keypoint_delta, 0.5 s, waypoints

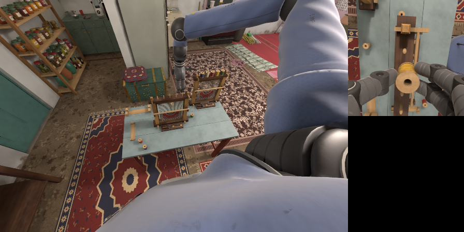R 35 555 652, 1 100 0, 20 0 -98, 23, tips 0 -24 176, 15 22 178, -15 21 178. Base. Head -23 53. Camera 996, 0 81 59, 100 0 0

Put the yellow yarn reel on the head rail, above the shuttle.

R479510505501500486495500515t500508497i500493498m500493498 B500500500 E500500
